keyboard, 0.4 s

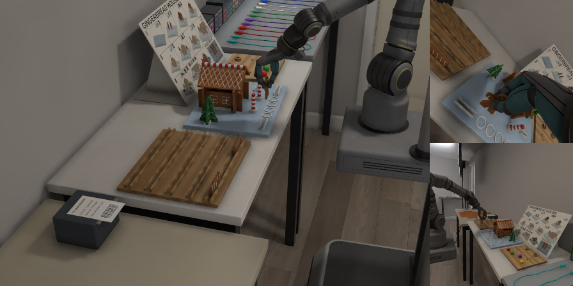R 135 755 1611, -1 100 0, -97 -1 24, 2, tips 13 32 105, 18 46 106, 4 47 105. Base. Camera 1734, -1 51 86, 100 2 0

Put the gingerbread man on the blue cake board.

> a5 r8 w95 q1 x2
